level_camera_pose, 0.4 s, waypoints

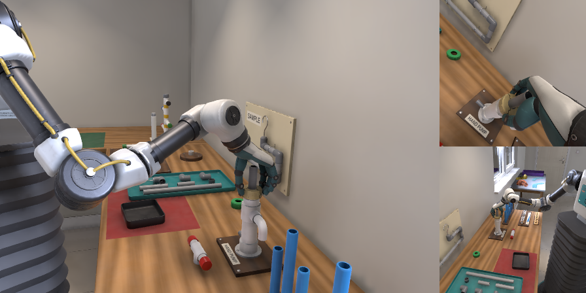R 93 320 792, 0 100 -1, 88 1 48, 46, tips 16 17 124, 21 79 126, 3 77 125, -13 72 122, -27 74 109. Base. Camera 1313, 1 26 97, 100 -3 0
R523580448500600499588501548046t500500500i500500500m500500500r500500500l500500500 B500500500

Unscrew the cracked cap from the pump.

R524580448499600500529500596031t500521496i500486498m500493498
